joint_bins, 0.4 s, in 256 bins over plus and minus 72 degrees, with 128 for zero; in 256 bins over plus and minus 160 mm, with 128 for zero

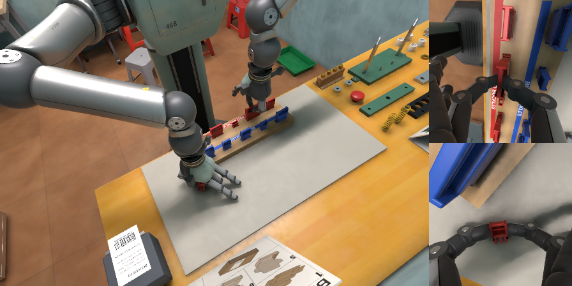R joints 102 36 -116 104 -69 5 110, 517 -191 14, 0 0 -100, 69 73 1, 18, tips 0 -21 128, 23 100 131, 0 15 130, -23 100 131. L joints 117 19 -119 118 -61 25 6, 392 69 84, -20 1 -98, 98 -1 -20, 0, tips 0 8 143, 23 -78 145, 0 -6 146, -23 -78 145. Torso joints 660. Base. Camera 841 -244 646, -56 20 -80, 48 87 -12

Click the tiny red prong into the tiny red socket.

131 129 130 130 125 131 129 4 128 130 127 128 123 132 128 126 127 128 122 132 128 128 128 128 128 128 128 0 128 128 128 128 128 128 128 128 128 128 128 128 128 128 128 128
